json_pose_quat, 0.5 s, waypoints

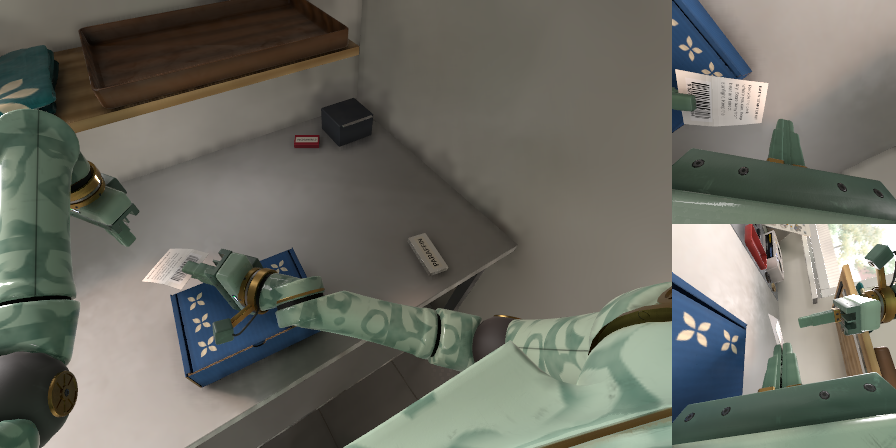R 500 45 142, 75 64 -17, 13 11 99, 0. L 602 129 167, 6 -2 -100, 76 65 3, 0. Base. Camera 134 -36 623, 55 -29 -78, -47 -88 0
{"right": {"position": [0.500, 0.045, 0.142], "rotation": [0.267, 0.321, 0.694, 0.586], "gripper": 0.000}, "left": {"position": [0.602, 0.129, 0.167], "rotation": [0.029, 0.417, 0.908, 0.005], "gripper": 0.000}, "base": [0.000, 0.000, 0.000]}

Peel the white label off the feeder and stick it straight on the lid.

{"left": {"position": [0.602, 0.130, 0.167], "rotation": [0.030, 0.417, 0.908, 0.004]}, "base": [-0.044, 0.105, -0.278]}
